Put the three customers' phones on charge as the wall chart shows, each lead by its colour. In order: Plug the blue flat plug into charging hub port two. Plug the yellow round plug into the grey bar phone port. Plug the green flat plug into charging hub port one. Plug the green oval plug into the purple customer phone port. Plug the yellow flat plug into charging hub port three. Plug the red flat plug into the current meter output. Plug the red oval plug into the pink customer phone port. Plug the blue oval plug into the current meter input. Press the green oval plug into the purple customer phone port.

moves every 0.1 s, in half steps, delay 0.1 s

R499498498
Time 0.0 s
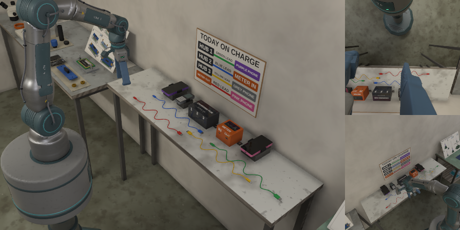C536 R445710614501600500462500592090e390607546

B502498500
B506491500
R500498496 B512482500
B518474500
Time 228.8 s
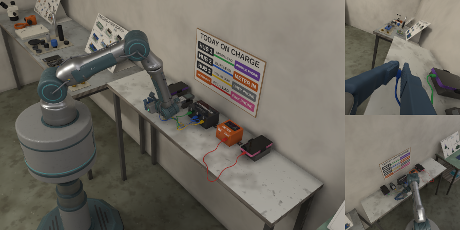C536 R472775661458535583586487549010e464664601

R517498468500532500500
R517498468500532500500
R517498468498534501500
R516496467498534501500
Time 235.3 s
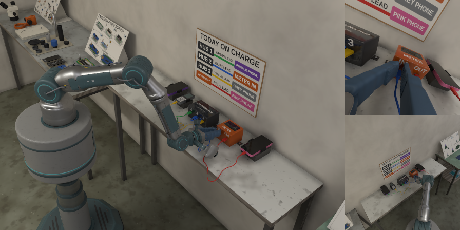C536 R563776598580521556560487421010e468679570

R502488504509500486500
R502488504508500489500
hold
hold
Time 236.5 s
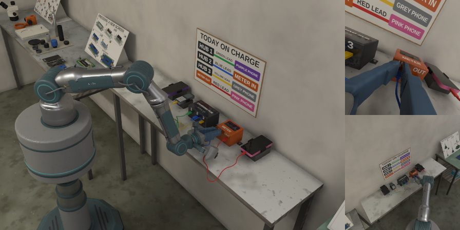C536 R564775599581512558559488420010e469682570

hold
R509494509
hold
R510494511
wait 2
R499496503
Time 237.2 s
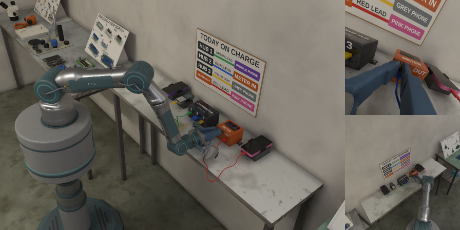C536 R564775599581512557559488420010e469683570

hold
hold
R500494504499498498514
R499494503
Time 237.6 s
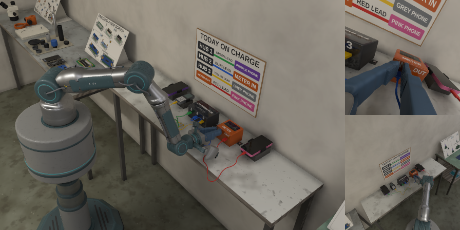C536 R564775599581512558559487420010e469683570

hold
R497492499
R494488497
R487480493
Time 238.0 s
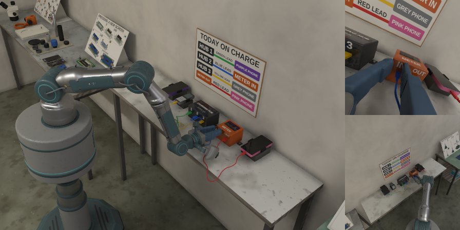C536 R564774598581511558559487420024e469682569

R480468488
R472456481
R464448474
R456450473
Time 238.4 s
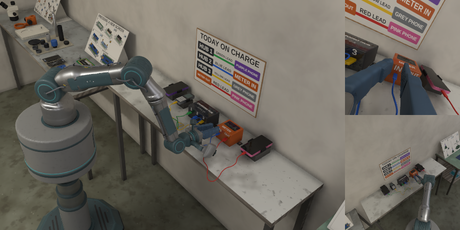C536 R558766594581511558559487420024e466673566

R457456475502500499500
R466470482
R476482488
R488490495
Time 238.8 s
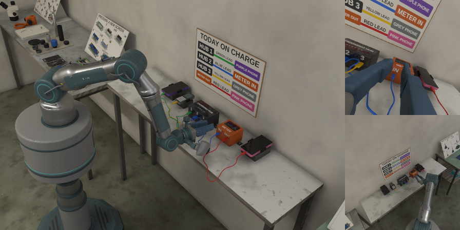C536 R551760589581511558559488420024e462666563

R496494500
hold
hold
R490498512500498500500
R482498525498498501500
